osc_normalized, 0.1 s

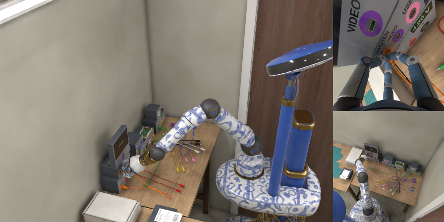R 690 202 976, 76 -9 -64, -63 9 -77, 2, tips 0 -4 144, 10 5 145, -10 5 146. Base. Camera 141 1453 2189, 20 -82 -54, -98 -21 -4

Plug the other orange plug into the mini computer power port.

[0.000, 0.000, 0.000, 0.000, 0.000, 0.000, 0.91, 0.000, 0.000, 0.000, 0.000, 0.000, 0.000, 0.000, 0.000, 0.000, 0.000, 0.000, 0.000]
